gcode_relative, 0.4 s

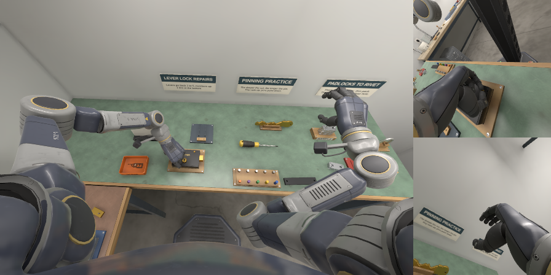R 479 -358 354, 77 -4 -64, 64 -3 77, 50, tips 15 14 124, 21 79 126, 4 79 125, -12 80 122, -28 82 109. L 391 168 34, 0 0 -100, 70 71 0, 0, tips 17 -36 106, 19 -55 108, 7 -45 64, -10 -43 56, -22 -42 51. Base. Head 3 58. Camera 103 4 739, 53 3 -85, 5 -100 0

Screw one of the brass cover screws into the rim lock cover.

T1 G91 G1 X0.3 Y-1.1 Z-0.4
T2 G91 G1 X-1.8 Y-0.2 Z0.0 A-0.1 B-0.5 C-48.4 S0.0
